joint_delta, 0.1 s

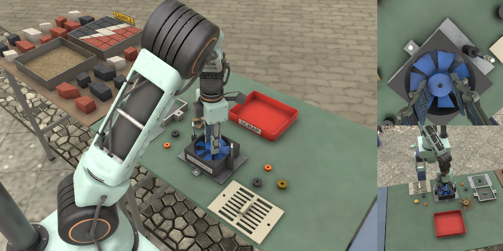R joints 30 33 46 114 -32 47 -117, 465 51 73, 0 0 -100, -50 -87 0, 36. Torso joints 327. Base. Camera -88 -404 812, 52 52 -68, 67 -74 -6

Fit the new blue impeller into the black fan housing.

R499501499500498499501494
